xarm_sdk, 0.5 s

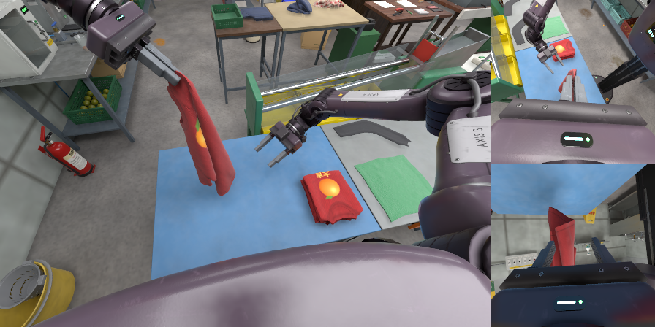R 490 -167 240, -30 82 -49, -94 -33 2, 70. L 493 45 564, -32 -66 -68, -90 44 -1, 3. Base. Camera 127 -16 772, 54 -12 -83, -22 -98 0
right.set_servo_cartesian([490.3, -166.5, 240.1, 177.3, 60.3, -73.1])
right.set_gripper_position(542)
left.set_servo_cartesian([492.7, 44.9, 564.2, -179.5, -47.3, -116.6])
left.set_gripper_position(25)
base.move(0.0, 0.0, 0.0)

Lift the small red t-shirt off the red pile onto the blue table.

right.set_servo_cartesian([490.7, -137.3, 228.0, 177.9, 64.6, -64.6])
left.set_servo_cartesian([483.8, 47.6, 565.3, -179.6, -45.7, -128.4])
left.set_gripper_position(0)
base.move(-0.1, -0.1, 0.0)
